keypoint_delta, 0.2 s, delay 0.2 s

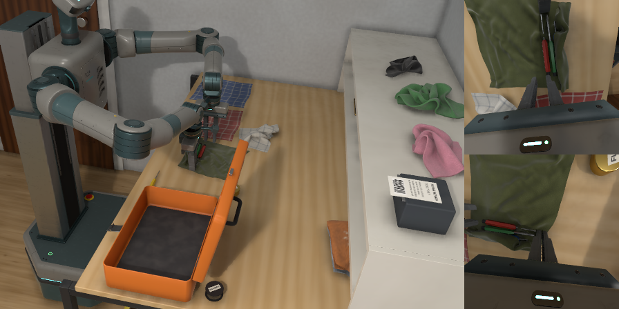R -85 1053 1416, 3 99 14, -18 14 -97, 4. L -25 1025 1578, 0 100 0, -98 0 18, 24. Base. Camera 1068, 4 57 82, 100 -6 0

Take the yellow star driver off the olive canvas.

R500505499500499505498500496 L491510520499499499499499499 B500500500
